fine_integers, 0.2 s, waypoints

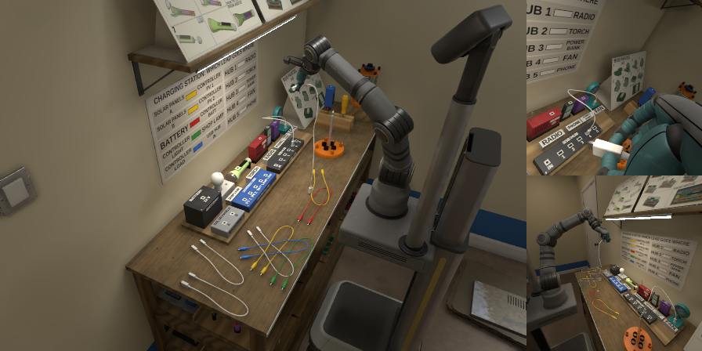R 445 -19 476, 27 8 -96, 29 -96 0, 0, tips 14 30 91, 15 47 93, 5 38 51. Base. Camera -20 1101 1002, 38 -71 -60, -88 -47 0
44533,-1872,47610,-30398,-4556,-4334,14,1384,2972,9072,1531,4678,9272,522,3813,5145,0,0,0

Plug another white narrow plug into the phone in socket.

44896,-1939,47567,-30147,-6898,-2604,73,1619,4152,8463,1836,3420,8405,518,3787,5254,-2,44,0
